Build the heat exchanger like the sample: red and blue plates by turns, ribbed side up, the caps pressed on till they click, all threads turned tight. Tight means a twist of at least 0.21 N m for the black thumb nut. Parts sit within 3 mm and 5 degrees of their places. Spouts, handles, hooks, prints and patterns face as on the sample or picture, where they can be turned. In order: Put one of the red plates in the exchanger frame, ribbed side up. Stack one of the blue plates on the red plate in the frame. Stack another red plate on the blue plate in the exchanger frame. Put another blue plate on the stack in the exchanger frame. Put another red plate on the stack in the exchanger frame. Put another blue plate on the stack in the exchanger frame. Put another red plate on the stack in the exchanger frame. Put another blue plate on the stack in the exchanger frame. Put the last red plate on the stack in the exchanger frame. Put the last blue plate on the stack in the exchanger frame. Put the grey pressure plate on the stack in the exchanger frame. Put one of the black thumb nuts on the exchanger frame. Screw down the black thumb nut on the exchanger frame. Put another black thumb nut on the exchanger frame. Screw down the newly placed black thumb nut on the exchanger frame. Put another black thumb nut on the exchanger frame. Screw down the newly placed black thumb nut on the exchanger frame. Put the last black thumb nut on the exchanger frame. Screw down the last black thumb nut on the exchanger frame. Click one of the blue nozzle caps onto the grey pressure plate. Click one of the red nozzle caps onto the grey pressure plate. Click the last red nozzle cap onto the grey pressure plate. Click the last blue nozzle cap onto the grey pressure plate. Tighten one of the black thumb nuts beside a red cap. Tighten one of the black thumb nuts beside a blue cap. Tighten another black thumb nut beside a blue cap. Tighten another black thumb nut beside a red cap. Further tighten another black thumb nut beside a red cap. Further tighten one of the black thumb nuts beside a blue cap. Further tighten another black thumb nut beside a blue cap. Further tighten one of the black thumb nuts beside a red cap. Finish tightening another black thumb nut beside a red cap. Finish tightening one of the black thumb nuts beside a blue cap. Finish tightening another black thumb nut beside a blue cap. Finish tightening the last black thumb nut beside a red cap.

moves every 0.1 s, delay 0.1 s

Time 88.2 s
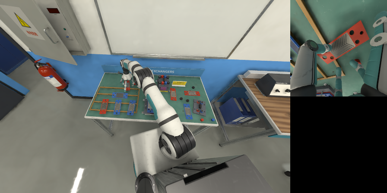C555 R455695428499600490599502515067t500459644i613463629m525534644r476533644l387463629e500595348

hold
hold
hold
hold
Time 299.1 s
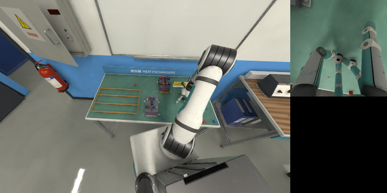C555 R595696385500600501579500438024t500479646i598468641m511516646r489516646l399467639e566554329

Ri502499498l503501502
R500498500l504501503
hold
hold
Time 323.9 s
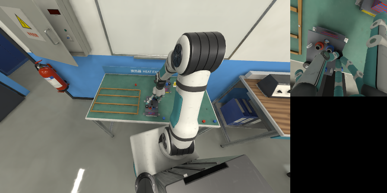C555 R528677372500600499584500446008t500488647i612464630m508509646r493509646l388464630e534535309

R501500499500448500500
R500500499500449500500
R500500500500449500500
R501499499500448500500
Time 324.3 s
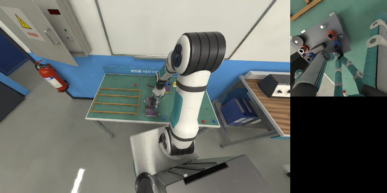C555 R528677372500600500598500520008t500488647i612464630m508509646r493509646l388464630e534535309

R501499499500448500500
R501500499500449500500
R501500499500449500500
R501499500500448500500
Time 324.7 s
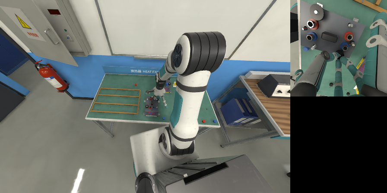C555 R528677372500600500556500583008t500488647i612464630m508509646r493509646l388464630e534535309

R501499500500448500500
R501500499500448500500
R501500499500448500500
R501499499500448500500
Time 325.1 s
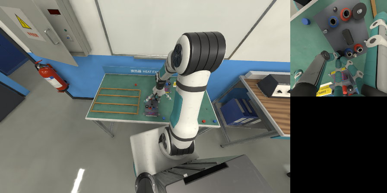C555 R528677372500600500481500598008t500488647i612464630m508509646r493509646l388464630e534535309

R500499499500449500500
R500499499500449500500
R501500499500448500500
R501499499500448500500
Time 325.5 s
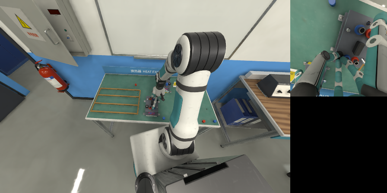C555 R528677372500600500418500557008t500488647i612464630m508509646r493509646l388464630e534535309

R501499499500448500500
R501499500500448500500
R501500500500449500500
R500503499500464500500
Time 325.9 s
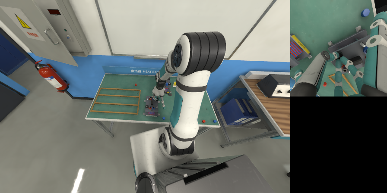C555 R528677372500600500401500483008t500488647i612464630m508509646r493509646l388464630e534535309

R500508499
R501507499500512500500
R501507499500536500500
R501507499500549500500m499500501
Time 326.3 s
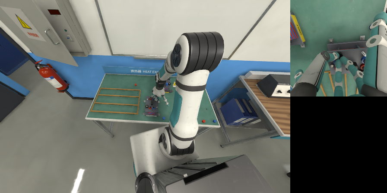C555 R528678373500600500409500460007t500489646i612464630m508509646r493509646l388464630e534535310

R501507499500553500500r500500501
R501507499500554500500
R502507499500553500500t500498501m498501501
R502507499500553500500
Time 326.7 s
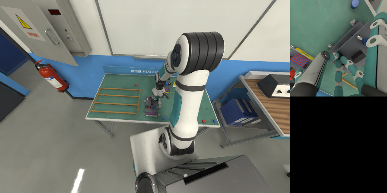C555 R528678373500600500405500532006t500489646i612464630m508508646r494509646l388464630e534535310

R502507499499553500500r499501501
R503507499499553500500m497502501
R503507499500553500500
R503507499500553500500m496503501r498501501
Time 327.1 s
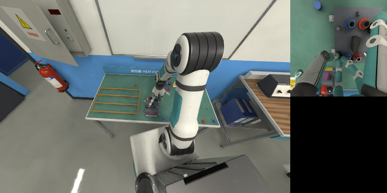C555 R528678373500600500455500589006t500489646i612464630m508508646r494509646l388464630e534535310

R503507499499554500500
R503507499499554500500
R502507498499553500500t500498502
R503507498500553500500m496505502
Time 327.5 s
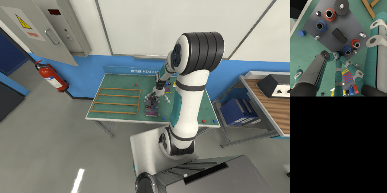C555 R528678373500600500531500595005t500489646i612464630m507507646r494508646l388464630e534535310

R503507498499553500500
R503507498499553500500m496506501r500501500
R503507498499553499500
R503507498499553499500t500497501m496507501
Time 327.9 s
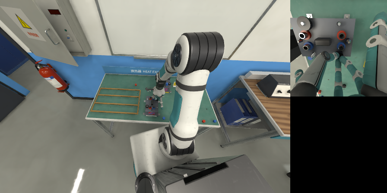C555 R528678373499600500589501546005t500489647i612464630m507507647r493508646l388464630e534535310

R503507498500553500500m498505501
R503507498500553500500m500502500
R502507498499553499500m501501501
R502507499499553499500m501501501
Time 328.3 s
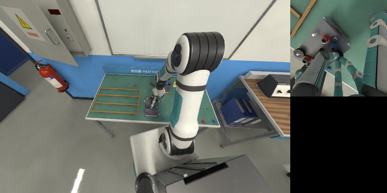C555 R528678373499600501592501462006t500488646i612464630m506509646r492508646l388464630e534535310

R503508499499553499500t500498502r501501501
R503508498499553500500
R503508498499543500500
R503508498499523499500
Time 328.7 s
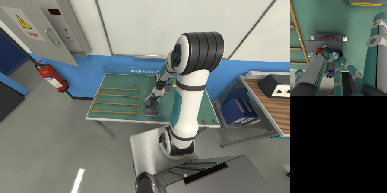C555 R528678373499600501548501412006t500489647i612464630m506509646r492508646l388464630e534535311

R503508498499508499500r502502500
hold
hold
Rr503502501
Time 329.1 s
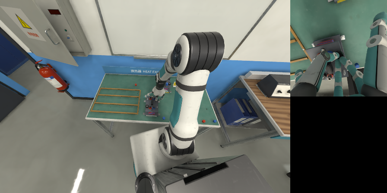C555 R528678373499600501529501404006t500489647i612464630m506509646r492509646l388464630e534535310

R503505498m502501501
R503500498t500497502
R503497498499491499500m501501500
R503497498500470499500r501501500
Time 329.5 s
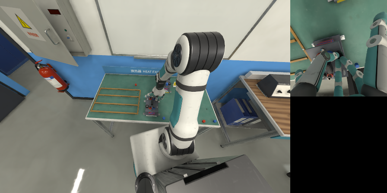C555 R528678372499600500529501404007t500488647i612464630m507509647r493509647l388464630e534535310

R501499499500455500500t500500499r500499499
R501500499500449500500t500502498
R501499500500448500500
R501499499500448500500m499500500
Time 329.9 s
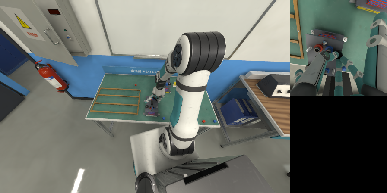C555 R528678372500600500577500436009t500487647i612464630m508510647r493510647l388464630e534535309

R501500499500449500500
R500500499500449500500
R500499499500448500500
R501499499500448500500
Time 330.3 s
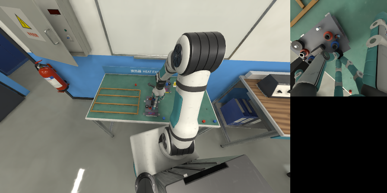C555 R528678372500600500600500508008t500488646i612464630m508510647r493509647l388464630e534535309

R501499499500448500500
R501500500500448500500
R501500500500449500500
R501500499500449500500
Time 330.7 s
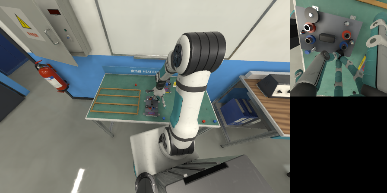C555 R528677372500600500565499576008t500488646i612464630m508509647r493509647l388464630e534535309

R501499499500448500500
R501499499500448500500
R501499499500448500500
R500500499500448500500
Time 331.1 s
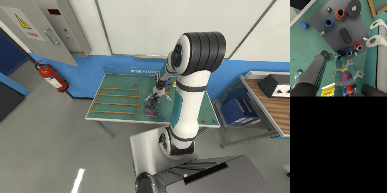C555 R528677372500600501493500600008t500488646i612464630m508509647r493509647l388464630e534535309

R500500499500449500500
R501499499500449500500
R501499499500448500500
R501499500500448500500
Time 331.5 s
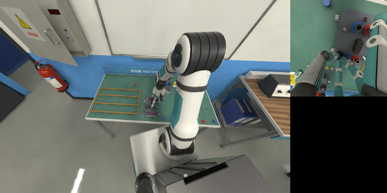C555 R528677372500600500425500566008t500488646i612464630m508509647r493509647l388464630e534535309

R501500500500448500500
R501500499500448500500
R501499499500449500500
R500500499501454500500
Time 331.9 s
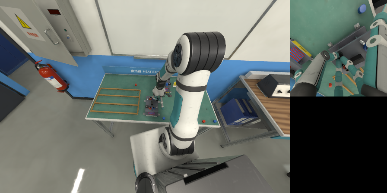C555 R528678372500600500400500494008t500488646i612464630m508509647r493509647l388464630e534535309

R500505499501472500500
R501509499500495500500
R501508499500522500500
R501508499500543500500
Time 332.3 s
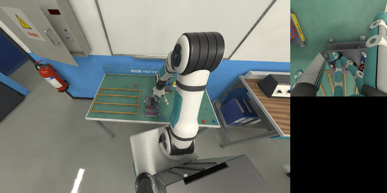C555 R528678373500600500411500454007t500489646i612464630m508509646r493509646l388464630e534535310

R501509499499551500500m498501501
R502509499499553500500t500500501r499500501
R502509499499554500500
R502509499500553500500t500499501
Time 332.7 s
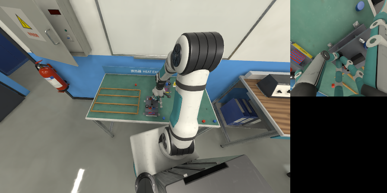C555 R528678373500600500402500521006t500489646i612464630m508508646r494509646l388464630e534535311

R502509499500553500500
R502510499499553500500t500497501m498503501r498501501
R502510499499553500500m497503501
R502510499499553500500t500497502m497504502r497501502
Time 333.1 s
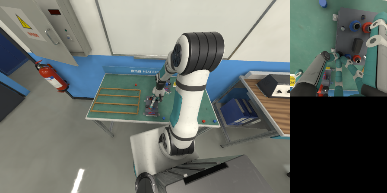C555 R528678373500600501445499583005t500490646i612464630m508507646r495509646l388464630e534535311

R503510499499553500500m496505502
R503510499499554500500r496502502
R503510499499554500500m496506502r497502502
R503511499500553500500t500497502m496507502r496502502
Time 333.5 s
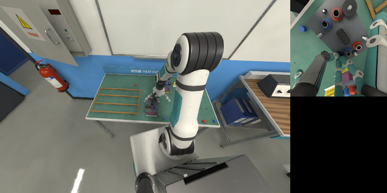C555 R528678373499600500519500598004t500490646i612464630m508506646r495508646l388464630e534535311

R503511499500553499500t500496502m495508502r496503502
R503511499499553499500
R503511499499553500500t500496503m495509502
R503510499500553500500m494510503
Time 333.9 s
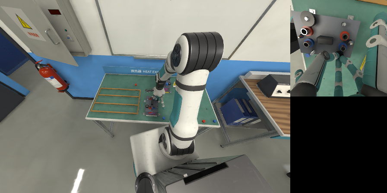C555 R528678373500600500582500557004t500489646i612464630m508506646r494508646l388464630e534536311

R503510499500554499500m494511503
R503511499499554499500r498503502
R503511499499553500500t500496502m497510502
R504511499499553499500m499507501r500503501
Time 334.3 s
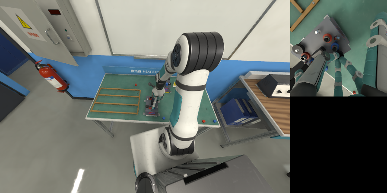C555 R528678373499600501598501482005t500489647i612464630m505508646r492508646l388464630e534535311

R504511498499553499500m500506502
R503511498499554499500m501501501r500504502
R504511498499553499500t500495503m502500501
R504511498499536499500r500504502
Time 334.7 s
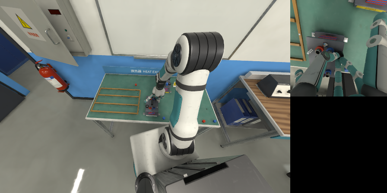C555 R528678373499600501558501419006t500489646i612464630m505510646r492508646l388464630e534535311

R503511498499515499500
hold
Rt500493503
R503510498t500492503m502503501r499506503
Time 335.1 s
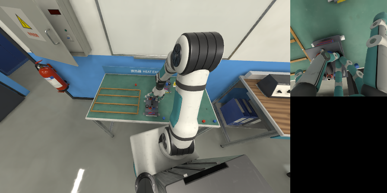C555 R528679373500600501530501405004t500490646i612464630m506508646r493508646l388464630e534535311

R503505498t500487503m504507501r496509503
R503499498t500484503m506510501r494512503
R502494499t500484503r494513503
R502490499t500495502m501502501r496508502
R506492500t500502498m501501500r498501499
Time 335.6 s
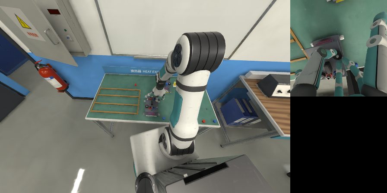C555 R528677372500600500530500405026t500476648i612464630m511516646r489517648l388464630e534535309

R514496500t500502498m502503500r498500498
R530499502t500497498m505506500r496502498
R547500503500499500500t500494499m505507500r496504499
R559500504500498500500
